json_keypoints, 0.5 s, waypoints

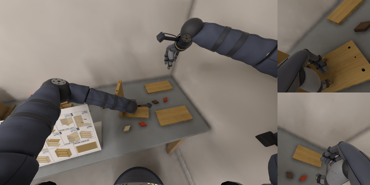R 624 -165 373, 1 0 -100, 100 3 1, 31, tips 15 23 124, 21 70 126, 4 70 125, -13 70 121, -28 72 110. L 532 34 50, 0 0 -100, -100 -8 0, 17, tips 14 -30 125, 24 -62 125, 6 -62 125, -10 -40 66, -22 -39 59. Base. Head 0 47. Camera 127 0 673, 68 0 -73, 0 -100 0
{"right": {"points": [623.6, -165.1, 493.0, 598.6, -165.4, 372.8, 649.9, -163.7, 373.1], "thumb": [14.8, 23.4, 124.3], "index": [21.0, 69.8, 125.5], "middle": [3.8, 69.7, 125.0], "ring": [-12.8, 70.2, 121.3], "little": [-27.6, 71.9, 109.5]}, "left": {"points": [532.1, 34.2, 169.9, 513.6, 32.6, 49.9, 551.0, 35.4, 49.9], "thumb": [13.7, -29.9, 124.5], "index": [23.6, -62.5, 125.2], "middle": [6.3, -62.4, 125.4], "ring": [-9.6, -39.8, 65.8], "little": [-21.5, -39.1, 59.2]}, "base": [0.0, 0.0, 0.000], "head": [0.000, 0.821]}

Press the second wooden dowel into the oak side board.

{"right": {"points": [625.8, -165.3, 492.1, 600.3, -165.6, 372.0, 652.2, -163.9, 372.2], "thumb": [15.5, 23.1, 124.0], "index": [21.0, 69.8, 125.7], "middle": [3.7, 69.4, 124.7], "ring": [-12.7, 69.6, 121.2], "little": [-27.7, 72.1, 109.5]}, "left": {"points": [534.3, 34.9, 152.4, 517.2, 33.7, 32.4, 551.1, 36.3, 32.4], "thumb": [17.9, -33.8, 124.3], "index": [23.6, -62.4, 125.2], "middle": [6.2, -63.0, 125.4], "ring": [-9.6, -39.7, 65.8], "little": [-21.4, -39.1, 59.3]}, "base": [-0.1, 0.0, 0.000]}
